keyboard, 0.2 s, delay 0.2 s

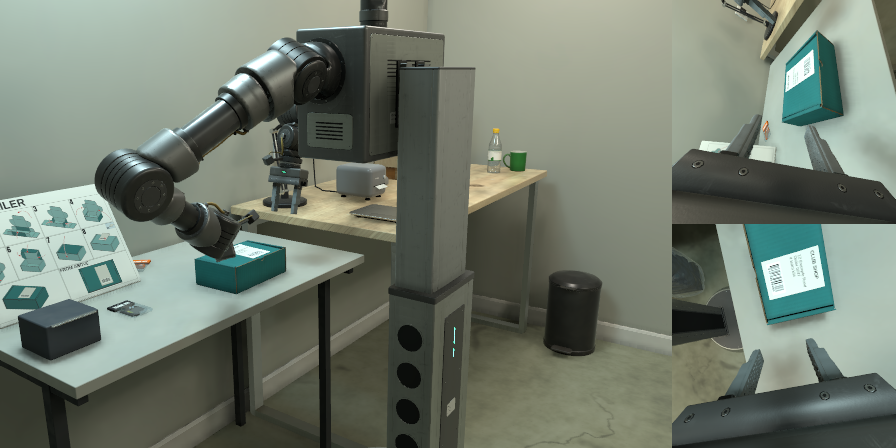R -154 391 1722, -14 97 -22, -85 0 53, 60. L -289 404 1426, -18 37 91, 29 91 -31, 60. Base. Camera 568, 0 25 97, 100 0 0

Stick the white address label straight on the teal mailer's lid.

esc
